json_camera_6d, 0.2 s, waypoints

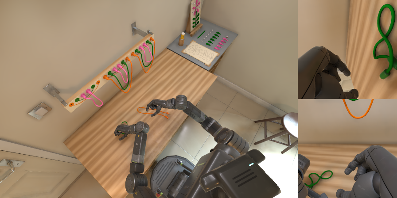R 8 89 969, -55 71 44, -66 -69 30, 18, tips 15 24 125, 15 70 125, 6 43 74, -10 40 66, -21 39 60. L -214 263 1019, -54 77 34, 72 63 -30, 16, tips 15 -25 124, 16 -68 125, 6 -43 74, -10 -40 66, -21 -39 59. Base. Camera 1100, -2 -48 -88
{"right": {"position": [0.008, 0.089, 0.969], "rotation": [-0.514, 0.130, -0.848, -0.662, -0.689, 0.296], "gripper": 0.018, "thumb": [0.015, 0.024, 0.125], "index": [0.015, 0.070, 0.125], "middle": [0.006, 0.043, 0.074], "ring": [-0.010, 0.040, 0.066], "little": [-0.021, 0.039, 0.060]}, "left": {"position": [-0.214, 0.263, 1.019], "rotation": [0.440, -0.083, 0.894, 0.719, 0.629, -0.295], "gripper": 0.016, "thumb": [0.015, -0.025, 0.124], "index": [0.016, -0.068, 0.125], "middle": [0.006, -0.043, 0.074], "ring": [-0.010, -0.040, 0.066], "little": [-0.021, -0.039, 0.059]}, "base": [0.000, 0.000, 0.000]}

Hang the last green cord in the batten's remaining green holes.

{"right": {"position": [0.008, 0.089, 0.970], "rotation": [-0.560, 0.075, -0.825, -0.642, -0.669, 0.375], "gripper": 0.018, "thumb": [0.015, 0.024, 0.125], "index": [0.015, 0.070, 0.126], "middle": [0.007, 0.044, 0.073], "ring": [-0.010, 0.040, 0.066], "little": [-0.021, 0.039, 0.060]}, "left": {"position": [-0.212, 0.269, 1.028], "rotation": [0.442, -0.083, 0.893, 0.722, 0.624, -0.299], "gripper": 0.016, "thumb": [0.015, -0.025, 0.124], "index": [0.015, -0.068, 0.125], "middle": [0.006, -0.043, 0.074], "ring": [-0.010, -0.040, 0.065], "little": [-0.022, -0.039, 0.059]}, "base": [0.000, 0.000, 0.000]}
